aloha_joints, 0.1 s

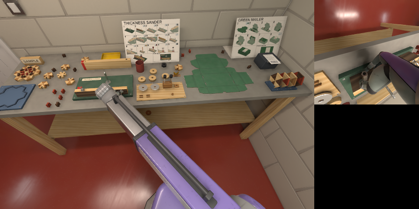R joints -61 87 185 -23 -56 -81, 517 620 44, 89 -10 -45, -29 63 -72, 12, tips 15 25 122, 15 69 123, 7 36 87, -9 31 78, -18 32 70. Torso joints 597. Base. Camera 25 198 729, 57 20 -80, 33 -94 0
[-1.057, 1.520, 0.185, -0.397, -0.970, -1.412, 0.13, 0.015, 0.025, 0.122, 0.015, 0.069, 0.123, 0.007, 0.036, 0.087, -0.009, 0.031, 0.078, -0.018, 0.032, 0.070, 0.597, 0.000, 0.000, 0.000]

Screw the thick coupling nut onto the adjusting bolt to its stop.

[-1.124, 1.497, 0.222, -0.641, -1.171, -1.423, 0.13, 0.015, 0.025, 0.122, 0.015, 0.069, 0.123, 0.007, 0.037, 0.087, -0.009, 0.031, 0.078, -0.018, 0.033, 0.071, 0.597, 0.000, 0.000, 0.000]
